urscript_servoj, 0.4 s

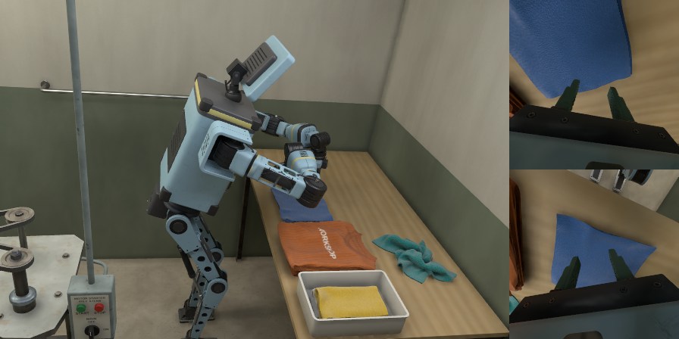R joints 91 23 -86 119 70 -93 61, 363 -41 908, 5 4 -100, -54 84 1, 53. L joints 83 17 -67 88 62 -98 32, 516 53 908, 6 -5 -100, 51 86 -1, 53. Torso joints 461. Base. Camera -202 -1791 1981, 19 86 -47, 98 -16 11
servoj([1.5879, 0.4080, -1.5077, 2.0721, 1.2236, -1.6194, 1.0707]) # right
rq_move(132) # right
servoj([1.4533, 0.2921, -1.1748, 1.5285, 1.0825, -1.7123, 0.5578]) # left
rq_move(132) # left
set_torso([0.461])
set_base([0.000, 0.000, 0.0000])

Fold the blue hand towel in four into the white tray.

servoj([1.5466, 0.3356, -1.4935, 1.9862, 1.2044, -1.6467, 1.3019]) # right
servoj([1.4534, 0.1780, -1.1610, 1.3564, 1.0316, -1.7160, 0.7542]) # left
set_base([0.000, 0.000, 0.0001])
